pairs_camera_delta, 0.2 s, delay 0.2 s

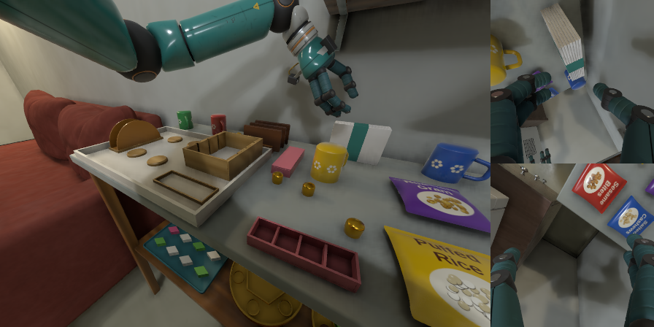R 425 -2 -56, 0 89 46, -12 -46 88, 126, tips 0 -75 146, 12 74 147, -12 74 147. L 230 -144 373, 68 72 17, 63 -68 37, 52, tips 0 35 145, 12 -34 147, -12 -34 147. Base. Head 44 28. Camera 193, 0 -88 -47

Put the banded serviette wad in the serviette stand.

R: position x=+0 y=+0 z=+0 thumb thumb_x=+0 thumb_y=+0 thumb_z=+0 index index_x=+0 index_y=+0 index_z=+0 middle middle_x=+0 middle_y=+0 middle_z=+0 | L: position x=+12 y=+14 z=+8 rotation rx=-15.8 ry=-11.1 rz=-1.2 grip=+1 thumb thumb_x=+0 thumb_y=+0 thumb_z=+0 index index_x=+0 index_y=+0 index_z=+0 middle middle_x=+0 middle_y=+0 middle_z=+0 | head pan=-0.1 tilt=+0.0
